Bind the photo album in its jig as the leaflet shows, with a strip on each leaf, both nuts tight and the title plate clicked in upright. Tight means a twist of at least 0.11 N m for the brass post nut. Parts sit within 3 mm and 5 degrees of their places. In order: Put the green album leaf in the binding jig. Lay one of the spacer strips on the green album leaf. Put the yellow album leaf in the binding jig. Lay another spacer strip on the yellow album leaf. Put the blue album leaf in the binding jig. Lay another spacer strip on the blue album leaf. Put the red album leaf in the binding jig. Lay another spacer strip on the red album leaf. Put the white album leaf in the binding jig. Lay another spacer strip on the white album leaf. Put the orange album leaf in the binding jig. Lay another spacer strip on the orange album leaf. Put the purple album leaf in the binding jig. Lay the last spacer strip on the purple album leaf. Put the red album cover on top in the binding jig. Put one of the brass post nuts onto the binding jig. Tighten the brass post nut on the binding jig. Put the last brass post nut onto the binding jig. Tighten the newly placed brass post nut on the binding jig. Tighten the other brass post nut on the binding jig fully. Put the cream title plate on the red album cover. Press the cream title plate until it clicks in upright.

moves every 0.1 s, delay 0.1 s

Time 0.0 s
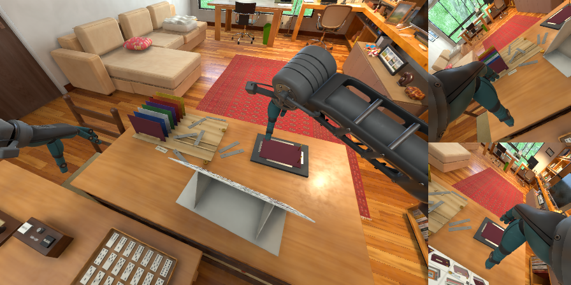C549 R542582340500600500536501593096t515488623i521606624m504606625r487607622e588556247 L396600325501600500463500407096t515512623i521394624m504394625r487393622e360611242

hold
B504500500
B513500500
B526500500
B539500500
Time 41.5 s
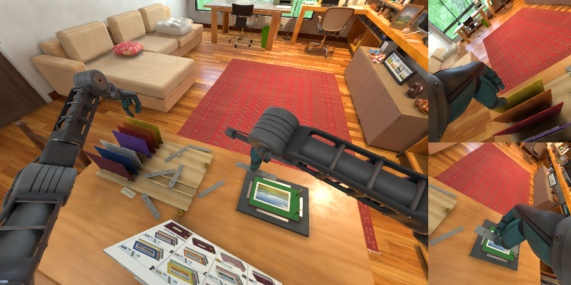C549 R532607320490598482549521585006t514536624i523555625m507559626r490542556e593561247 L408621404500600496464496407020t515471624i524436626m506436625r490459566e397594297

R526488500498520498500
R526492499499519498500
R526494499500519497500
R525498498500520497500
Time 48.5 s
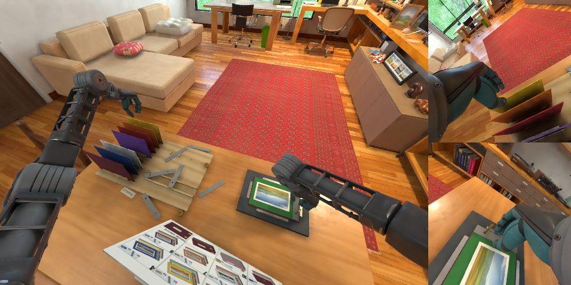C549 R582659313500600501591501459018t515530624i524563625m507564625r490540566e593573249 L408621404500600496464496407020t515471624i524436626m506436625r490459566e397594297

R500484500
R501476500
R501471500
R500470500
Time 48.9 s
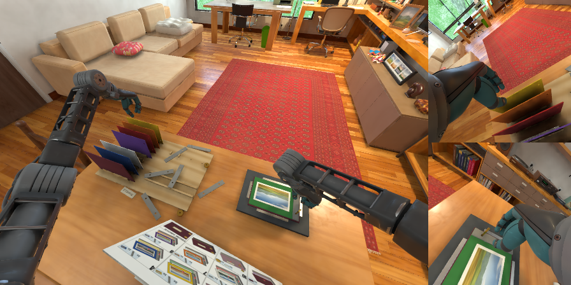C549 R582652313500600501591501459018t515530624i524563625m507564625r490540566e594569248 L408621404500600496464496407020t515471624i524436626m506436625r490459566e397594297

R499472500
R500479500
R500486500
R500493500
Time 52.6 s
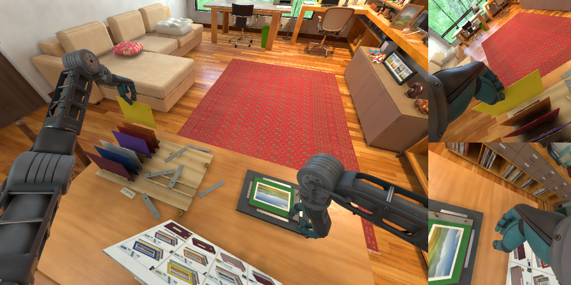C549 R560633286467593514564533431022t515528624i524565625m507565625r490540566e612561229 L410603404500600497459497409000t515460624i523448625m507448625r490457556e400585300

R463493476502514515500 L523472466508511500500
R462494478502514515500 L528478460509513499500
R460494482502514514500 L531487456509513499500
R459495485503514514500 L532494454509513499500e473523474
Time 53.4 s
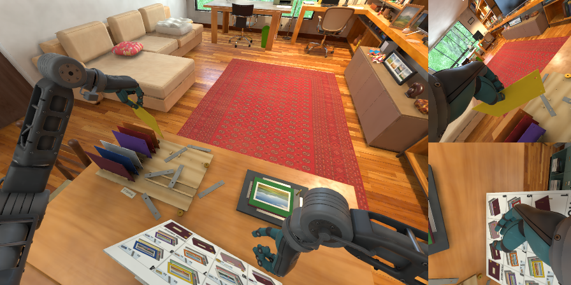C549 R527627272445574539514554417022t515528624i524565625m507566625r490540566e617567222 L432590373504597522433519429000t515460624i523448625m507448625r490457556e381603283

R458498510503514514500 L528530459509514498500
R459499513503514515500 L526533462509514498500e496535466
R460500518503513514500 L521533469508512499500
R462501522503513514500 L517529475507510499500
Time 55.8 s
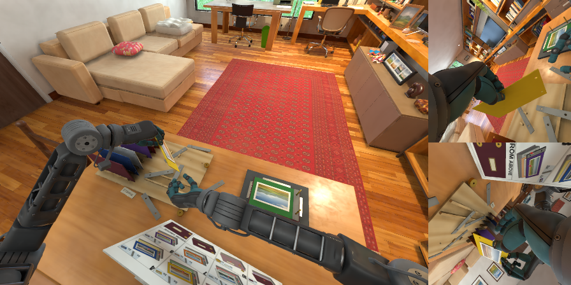C549 R471628319463521590416534457022t515528624i524565625m507566625r490540566e588602246 L449611348516590541416534458000t515460624i523448625m507448625r490457556e377624260

R491504514498500503500e490493509
R488505519497500504500e484490513
R487505521497500504500e483486514
R489505521498500503500
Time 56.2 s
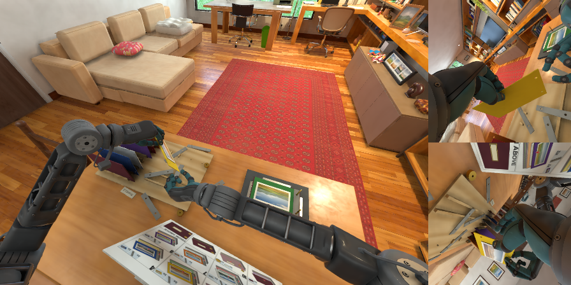C549 R467630325462522590414528456022t515528624i524565625m507566625r490540566e583599250 L449611348516590541416534458000t515460624i523448625m507448625r490457556e377624260

R492505518
R494504514t500504500i500496500m500495500
R496502509
R497501506t500504500i500495500m500495500
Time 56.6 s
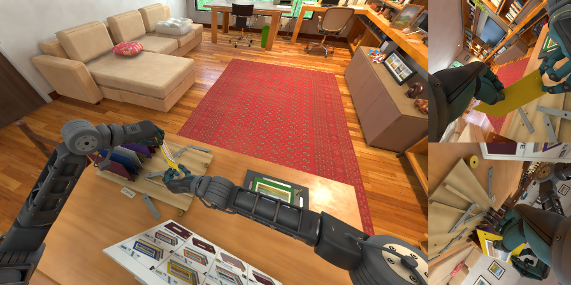C549 R463631332461523589414526456018t515530624i524563625m507563625r490540566e577593255 L449611348516590541416534458000t515460624i523448625m507448625r490457556e377624260

Rt500503500i500495500m500495500
Rt500503500i500495500m500495500
Rt500503500i500495500m500495500
R500500500t500503500i500495500m500495500
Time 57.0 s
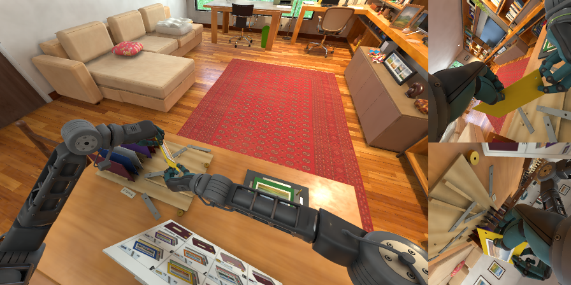C549 R463632333461523589414526456008t515534624i524557625m507557625r490540566e575591256 L449611348516590541416534458000t515460624i523448625m507448625r490457556e377624260

Rt500503500i500495500m500495500
Rt500503501i500495500m500495500
Rt500502499i500498499m499498499
Rt500507497i499496498m499496497r500500498
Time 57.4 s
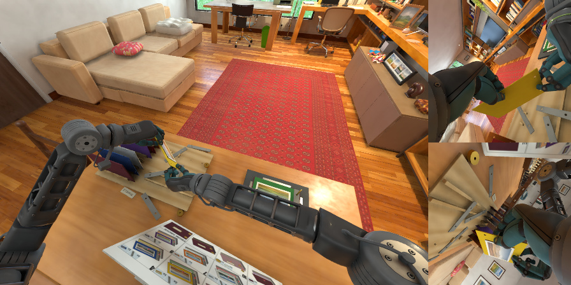C549 R463632333461523589414526456001t515536625i524552626m507552626r490540566e575591256 L449611348517590541416535458000t515460624i523448626m507448625r490457556e377624260

Rt501514495i498495497m499494496r500500497 Lt501488496i499507498m499505498
Rt502515494i498494497m499493496 Lt500496499i500502499m500502499
Rt502514495r500500497 Lt500501500i500499500m500499500
Ri499493497m500493496r500500497 Lt500503500i500495500m500497500
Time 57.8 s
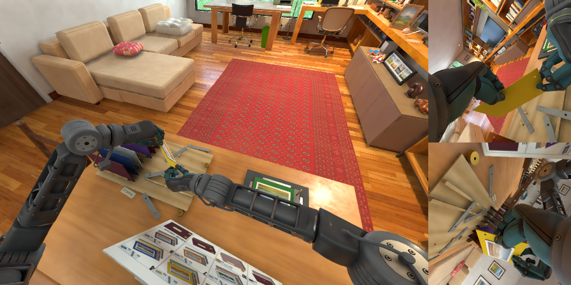C549 R463632333461523589414526456000t515539623i523551624m506552625r490540563e575591256 L449611348517590541416535458000t515461624i523448626m507448625r490457556e377624260

Lt500505500i500495500m500495500
Rr500500497 Lt500511500i500488500m500488500r500502504
Lt500507500i500491500m500490500r500503506
Ri498495498r500501497 Lr500503507
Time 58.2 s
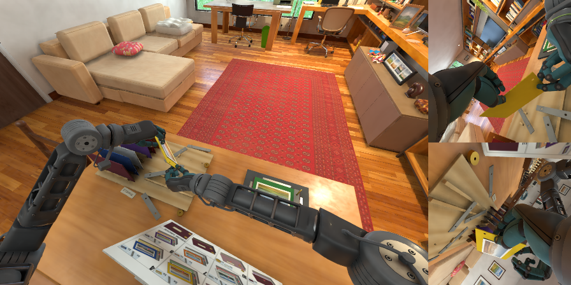C549 R463632333461523589414526456000t515539623i524550624m507552625r490540559e575591256 L449611348517590541416535458015t515469624i523439626m507439625r490459558e377624260

Lm499499500r500501506
hold
Rr500501499 Lr500499503
L500498499
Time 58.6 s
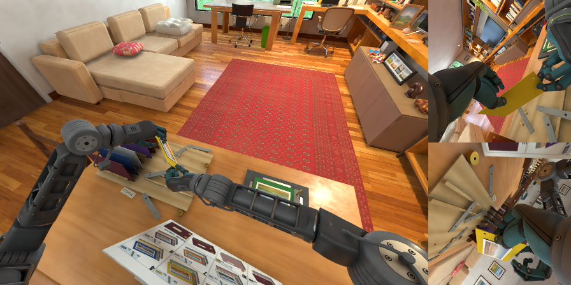C549 R463632333461523589414526456000t515539623i524551624m507552625r490541557e575591256 L449611348516590541416534458020t515471624i523435626m506436625r490460565e377624260

L499494498
Rr500501499 L497489496i501500500
R500499500 L494486495499499501500
R504496499501499499500 L488487497497497501500
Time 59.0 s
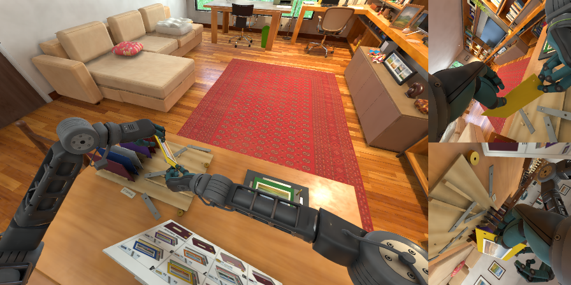C549 R463632333461523589414526456000t515539623i524551624m507552625r490542556e575591256 L448608347516590541416534458020t515471624i524435626m506436625r490460566e376623260

R509491498502499498500 L481491502495494501500
R519483497504498495500 L473500509493491501500
R527476496506497492500 L466508514491489501500
R536469495508496489500e524448492 L462513516489487502500e496496499
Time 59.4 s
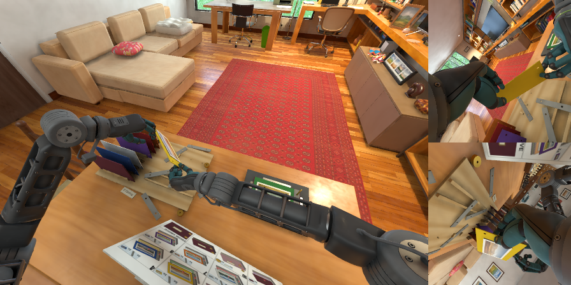C549 R468627332460521589417532455000t515539623i524551624m507552625r490543556e579586256 L438606349511593534420529447020t515471624i524435626m506436625r490460566e374620261

R541468493508495487500e531464484 L459514516489486502500e494492499
R545469492508494486500e537482477 L458514515489486502500
R547473491508494487500 L457515513489486502500
R549475491509495487500 L457514511489485501500
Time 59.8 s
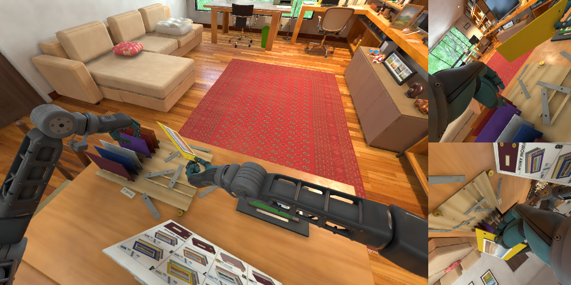C549 R485614329457518589428552454000t515539623i524551624m507552625r490543556e592571250 L421613354504598520432517429020t515471624i524435626m506436625r490460566e371617260

R551479491509495487500 L457512509490485501500
R553483491509494486500 L457512507490485501500
R554488491509494486500 L458511505490486501500
R555492491509495487500 L463509503491487501500
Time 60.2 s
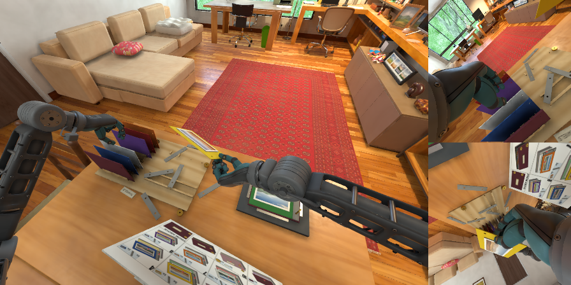C549 R507605325453515587443570457000t515539623i524551624m507552625r490543556e606568237 L403618357501600505449505414020t515471624i524435626m506436625r490460566e369614260

R556496491509495487500 L469507502492489501500
R556502490509495486500e524501463 L479505501495492501500
R555506490509495486500e520502465 L487503500497495501500
R554510490508494487500e518505465 L494502500
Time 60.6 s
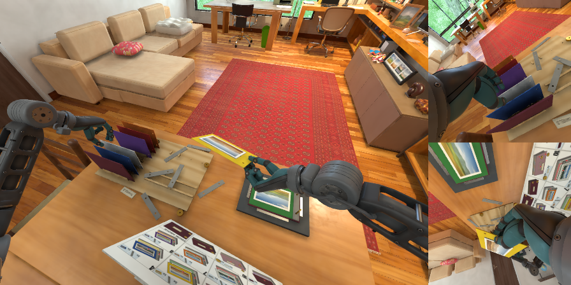C549 R530604321449513585461585464000t515539623i524551624m507552625r490543556e617568222 L391620357500600495461496408020t515471624i524435626m506436625r490460566e367611260

R554514491508494487500
R553519491509495487500
R551522491509495487500
R549526491509495487500
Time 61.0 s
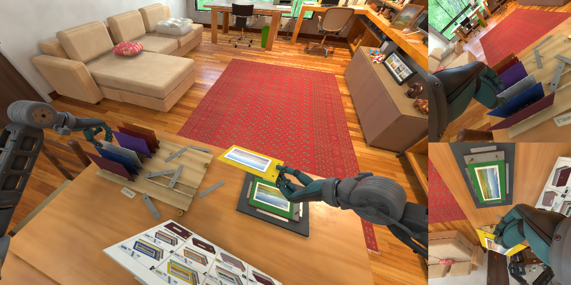C549 R552611317445512583481595474000t515539623i524551624m507552625r490543556e624572208 L390622357500600494462495408020t515471624i524435626m506436625r490460566e367611260

R547529492509495486500
R545532492509495486500
R542534493509495487500
R537536493508495489500
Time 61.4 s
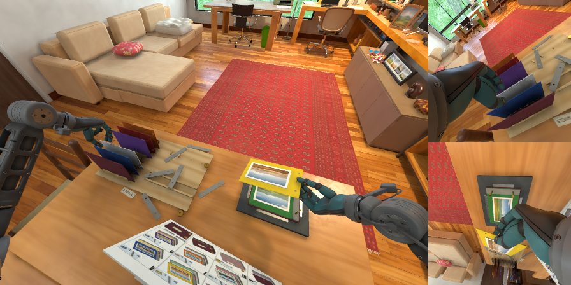C549 R571623313441512580501599486000t515539623i524551624m507552624r490543556e627577196 L390622357500600494462495408020t515471624i524435626m506436625r490460566e367611260

R530535495506496490500
R520530496504498493500e500505496
R511524498503499496500
R505517499
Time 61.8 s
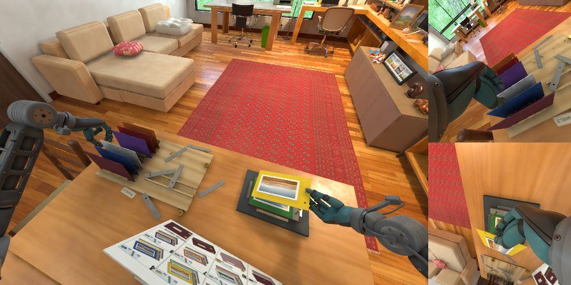C549 R582637311438513578514599494000t515539623i524551624m507552624r490543556e628581191 L390622357500600494462495408020t515471624i524435626m506436625r490460566e367611260

R501511500
hold
hold
hold
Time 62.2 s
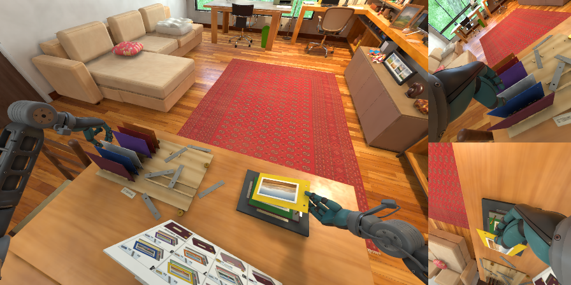C549 R583641311438513578515599495000t515539623i524551624m507552624r490543556e627582192 L390622357500600494462495408020t515471624i524435626m506436625r490460566e367611260

R500500500
hold
hold
R501502500500498500500
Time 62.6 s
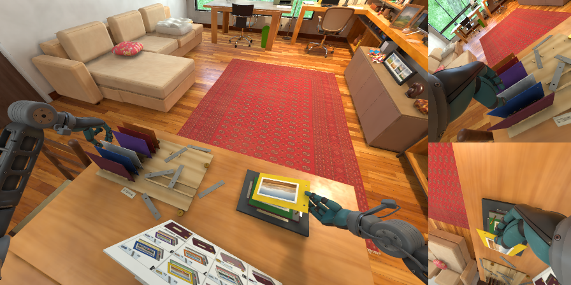C549 R583641311438513578515599495000t515539623i524551624m507552624r490543556e627582192 L390622357500600494462495408020t515471624i524435626m506436625r490460566e367611260

R501504500500497499500
R501508501501495499500t501515495i499496499
R501512501501494498500
R501514501500495498500
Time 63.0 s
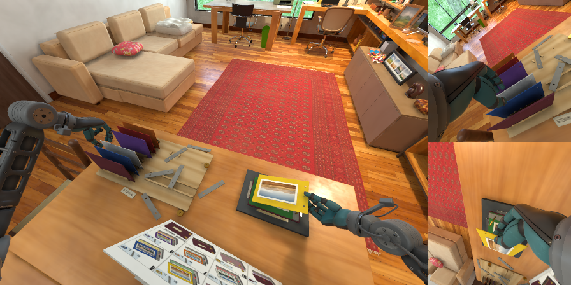C549 R583644311434513574516599497000t515539624i524551625m507552624r490543556e627583192 L390622357500600494462495408020t515471624i524435626m506436625r490460566e367611260

R501513501499497498500
R501509501
R499506500500500499500
hold
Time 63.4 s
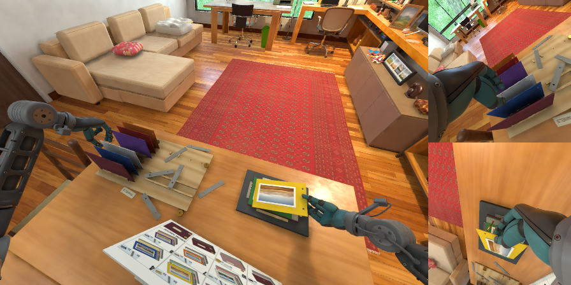C549 R584648312432515572519598497000t515539624i524551625m507552624r490543556e627585194 L391622357500600494462495408020t515471624i524435626m506436625r490460566e367611260

hold
Rt501514494i498494497m498493497
hold
hold
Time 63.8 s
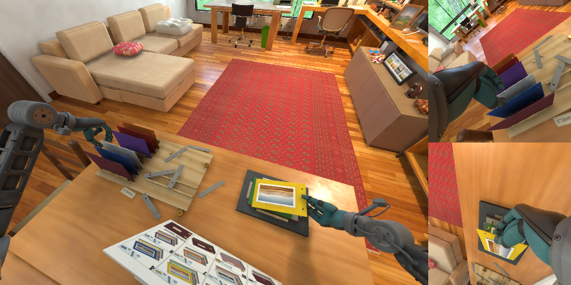C549 R583649312432516572519598497000t515539624i523551625m506552624r490543556e627585194 L390622357500600494462495408020t515471624i524435626m506436625r490460566e367611260

R499501500
hold
hold
R498500501500501499500
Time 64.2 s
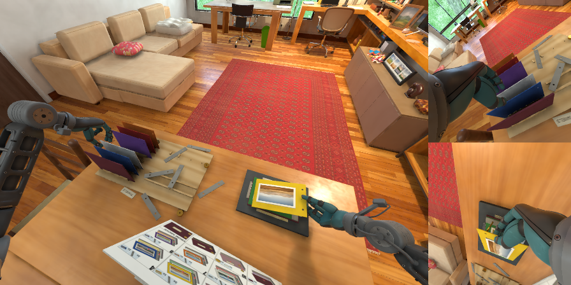C549 R583649311432516572519598497000t515539623i523551624m505551624r490543556e627585194 L390622357500600494462495408020t515471624i524435626m506436625r490460566e367611260

R497500502500502499500
hold
R496501501500501500500
hold
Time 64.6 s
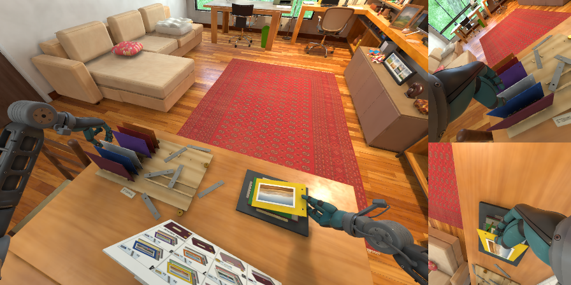C549 R583649312434516573520598496000t515539623i523551624m505551625r490543556e627585195 L390622357500600494462495408020t515471624i524435626m506436625r490460566e367611260

R500500501501501500500
R501500500501501499500
R500500500500501499500
hold
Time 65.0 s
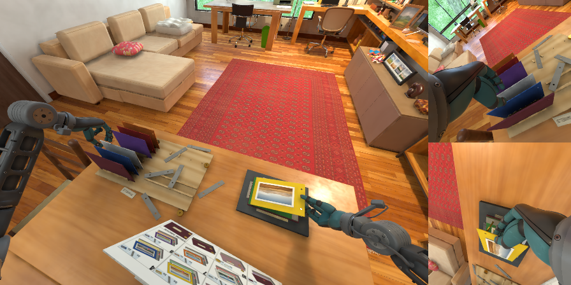C549 R583649312435516574521598497000t515539623i523551624m505551625r490543556e627585195 L390622357500600494462495408020t515471624i524435626m506436625r490460566e367611260

hold
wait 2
R501501500
R502501500500499500500
R502502500
